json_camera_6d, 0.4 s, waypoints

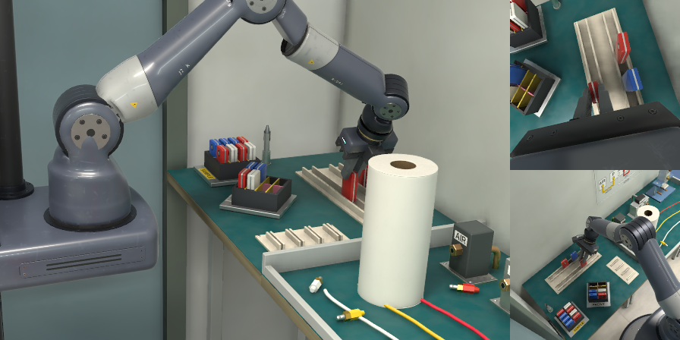R 201 4 1773, -25 64 73, 91 -10 40, 15. Base. Camera 677, 3 -94 -34
{"arm": {"position": [0.201, 0.004, 1.773], "rotation": [-0.327, -0.765, 0.554, 0.912, -0.104, 0.396], "gripper": 0.015}, "base": [0.000, 0.000, 0.000]}

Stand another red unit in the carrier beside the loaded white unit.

{"arm": {"position": [0.184, -0.033, 1.753], "rotation": [-0.582, -0.651, 0.488, 0.789, -0.309, 0.531], "gripper": 0.011}, "base": [0.000, 0.000, 0.000]}
